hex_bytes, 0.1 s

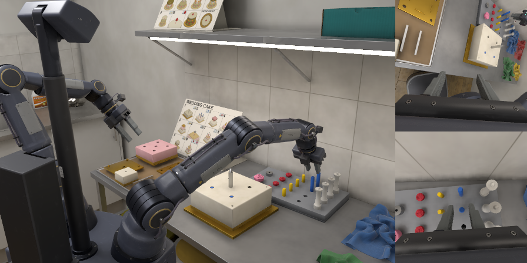R 436 618 1278, 34 87 36, 73 0 -69, 30. L -266 464 1306, 60 79 -9, 65 -55 -53, 64. Base. Camera 749, -1 33 94, 100 3 0

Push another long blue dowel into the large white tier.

800800800800800800B928008008008008008006A5800800800
